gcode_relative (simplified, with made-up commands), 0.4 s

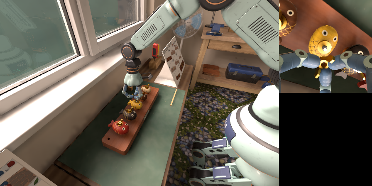R 534 39 135, -7 12 -99, -4 99 12, 11, tips 0 -17 132, 11 6 132, -9 5 132. Base. Camera 297 513 592, 31 -72 -63, -92 -39 -1

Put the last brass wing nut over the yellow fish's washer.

G91 G1 X-9.0 Y-0.6 Z-2.6 A0.8 B-0.2 C4.1 S0.0
M100 (thumb) 0.0 -1.0 0.9
M100 (index) 3.2 0.3 2.0
M100 (middle) -4.5 1.7 3.7
